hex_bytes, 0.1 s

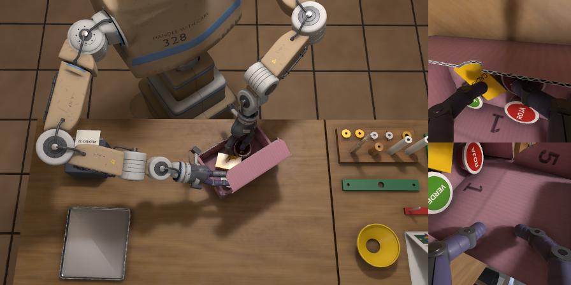R 61 1181 258, 91 42 -6, 42 -90 6, 35, tips 0 -25 146, 0 26 147. L 81 1254 380, -14 91 -38, 79 34 51, 29, tips 0 23 146, 0 -23 146. Base. Camera 2103, 0 95 31, 100 0 0

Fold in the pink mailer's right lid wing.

86A7C17898058517A5978800800800800800800800800800800800800BA3800800800800800800800800800
